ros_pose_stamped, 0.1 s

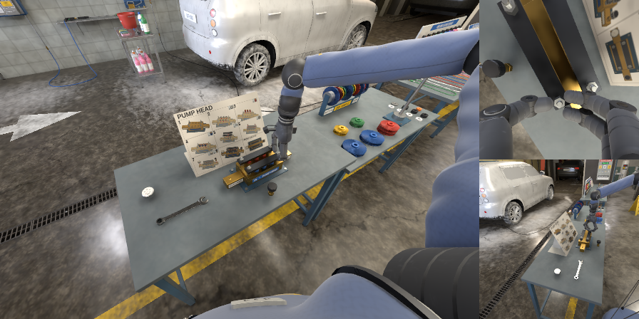R 667 -352 102, 1 1 -100, 97 -23 0, 15, tips 0 -20 159, 15 17 160, -15 17 160. Base. Head -15 46. Camera 134 -28 695, 67 -18 -72, -26 -97 0
pose: {position: {x: 0.6670, y: -0.3518, z: 0.1024}, orientation: {x: -0.783, y: -0.622, z: -0.004, w: 0.000}}
gripper: {position: 0.0147}
thumb: {thumb_x: 0.0000, thumb_y: -0.0201, thumb_z: 0.1588}
index: {index_x: 0.0152, index_y: 0.0170, index_z: 0.1596}
middle: {middle_x: -0.0152, middle_y: 0.0173, middle_z: 0.1602}
base: {forward: 0.0000, left: 0.0000, turn_left: 0.000}
head: {pan: -0.261, tilt: 0.805}

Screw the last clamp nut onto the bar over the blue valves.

pose: {position: {x: 0.6673, y: -0.3518, z: 0.1029}, orientation: {x: -0.764, y: -0.645, z: -0.002, w: 0.000}}
gripper: {position: 0.0144}
thumb: {thumb_x: 0.0000, thumb_y: -0.0198, thumb_z: 0.1588}
index: {index_x: 0.0152, index_y: 0.0167, index_z: 0.1596}
middle: {middle_x: -0.0152, middle_y: 0.0177, middle_z: 0.1604}
base: {forward: -0.0001, left: 0.0000, turn_left: 0.000}
